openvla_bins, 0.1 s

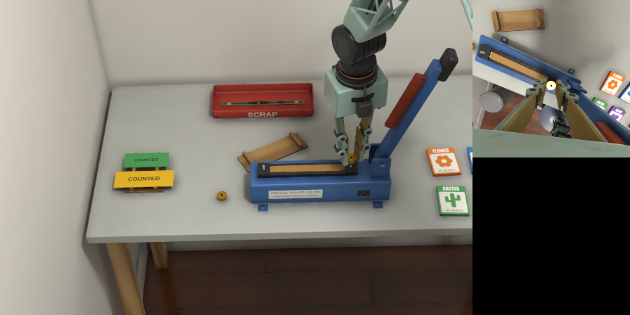R 273 -12 1866, 6 69 72, 96 -24 15, 25. Base. Camera 1486, -5 -69 -72

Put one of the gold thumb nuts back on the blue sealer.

128 128 128 128 128 128 28 128 128 128
